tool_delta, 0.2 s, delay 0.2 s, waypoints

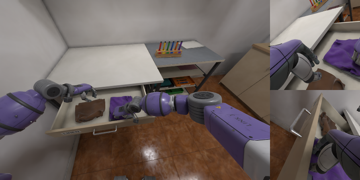R -99 611 280, -2 99 15, -100 -2 2, 26, tips 15 27 124, 21 67 126, 4 67 125, -12 68 122. L -270 455 333, 9 100 2, -43 6 -90, 22, tips 15 -28 124, 24 -65 126, 6 -66 125, -10 -40 66. Base. Head 0 49. Camera 1329, 0 75 66, 100 0 0

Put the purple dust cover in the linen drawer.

R500500503500500500501t500500500i500501500m500501500r500500500 L499500500500500499501t500501500i500500500m500500500r500500499 B500500500 E504500
